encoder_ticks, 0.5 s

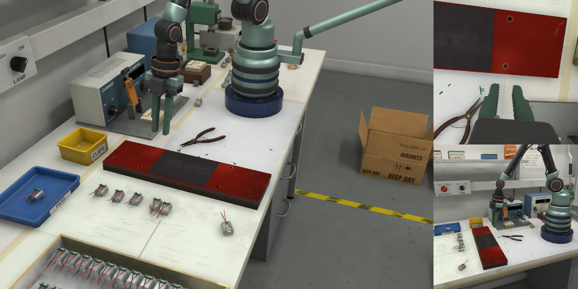R joints 24 15 132 23 -23, 327 -146 68, 16 -7 -98, -2 -100 7, 18. Camera 1078 269 578, -79 -28 -55, -34 94 1
2322,2223,3544,2308,1786,18

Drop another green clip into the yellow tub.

2266,2299,3504,2393,1715,18
